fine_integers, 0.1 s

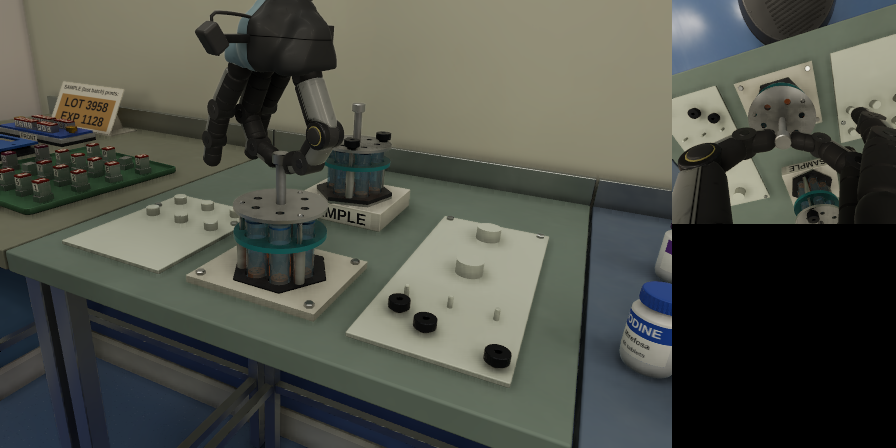R 418 -288 137, 1 3 -100, 54 84 3, 14, tips 0 -21 157, 30 95 176, 0 16 160, -30 94 177. Camera -119 -462 295, 91 18 -37, 21 -98 4
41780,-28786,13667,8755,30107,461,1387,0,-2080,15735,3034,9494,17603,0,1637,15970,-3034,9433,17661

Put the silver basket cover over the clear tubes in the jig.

41740,-28783,13696,8761,30108,452,53,0,-1431,15408,3034,9458,17619,0,456,15319,-3034,9406,17674
